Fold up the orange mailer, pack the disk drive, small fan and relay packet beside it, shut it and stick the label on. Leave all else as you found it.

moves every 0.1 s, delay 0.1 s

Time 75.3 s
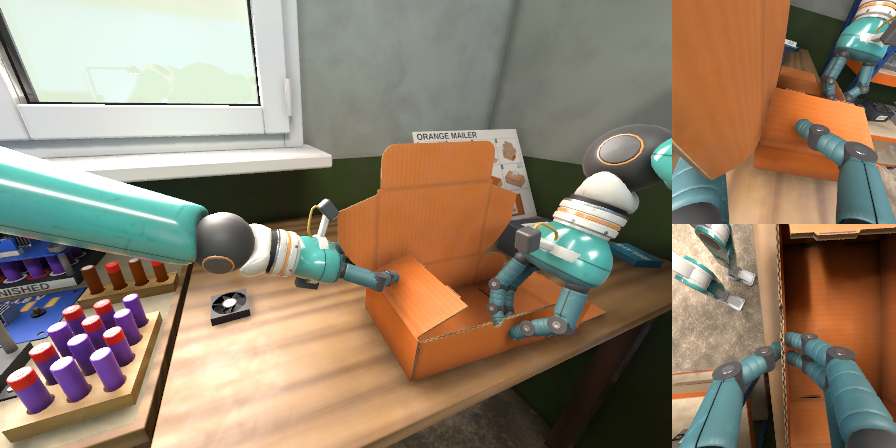C524 R559565322465593491470499595000t500493644i512507645m488507644e605510256 L520556340589536529536485408036t500521643i512469646m488467646e408500296 E509524

L504512496499486508500t500507502i500504500
L499507497498483508500t500506502i500503500m500504500
L496506498498482508500i500502500
L494504500498481508500t500504501e516536470
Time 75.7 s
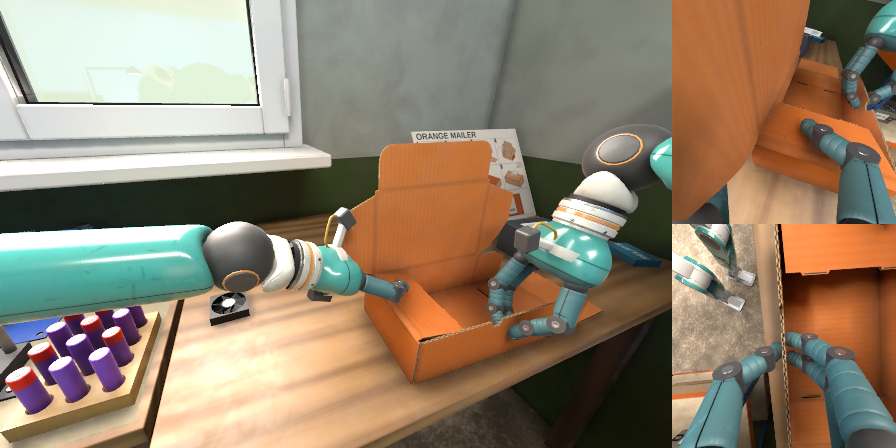C523 R559565322465593491470499595000t500493644i512507645m488507644e605510256 L521559340577545546556490418042t500527644i512470647m488466647e409521282 E509524

L494503500498481508500t500503501i500501500m500503499e520529476
L495503499498480508500t500507501i500495501m500498500e524525479
L496503498497480507500t500506500i500493500m500496499
L498503497496480506500t500510500i500489500m500493499
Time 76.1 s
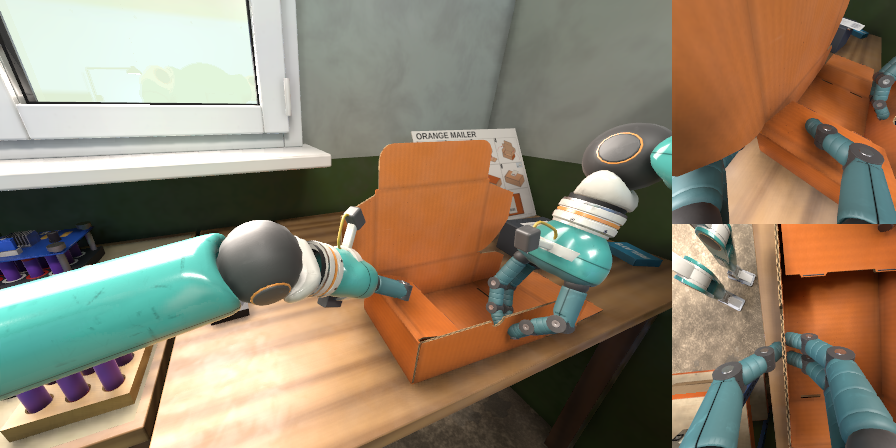C524 R559564322465593491470499595000t500493644i512507645m488507644e605510256 L519559340557553563576493436050t500534646i512468647m488465647e417533272 E509524

L500504496496480506500t500506500i500494499m500498499
L501504495496480505500t500505500i500496500m500499500
L500504495496480505500t500498500i500502500m500502500e534509490
L500504495495481505500t500492500i500507500m500505500e534505494
